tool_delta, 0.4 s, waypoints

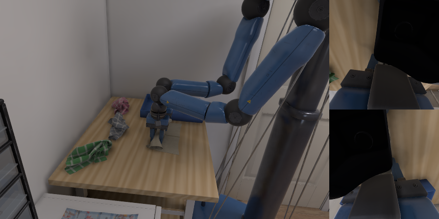R 20 567 948, 1 100 -1, -98 1 17, 38. L 0 566 833, 0 100 0, 99 0 -17, 31. Base. Camera 583, 3 44 90, 100 -6 0

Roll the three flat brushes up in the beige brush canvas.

R500499500500500500503 L500500500500500500509 B500500500
